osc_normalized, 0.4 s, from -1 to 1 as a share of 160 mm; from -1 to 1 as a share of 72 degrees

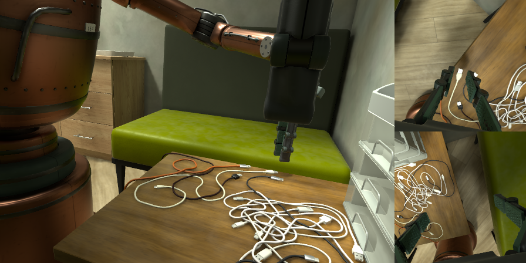R 693 -246 272, 0 0 -100, 0 -100 0, 138. L 718 217 67, -1 0 -100, 38 -92 0, 30. Camera 687 -469 305, -29 91 -29, 95 32 6

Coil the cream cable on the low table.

[0.000, 0.000, 0.000, 0.000, 0.000, 0.000, -1.00, 0.001, -0.001, -0.030, -0.001, -0.002, 0.006, 0.57]
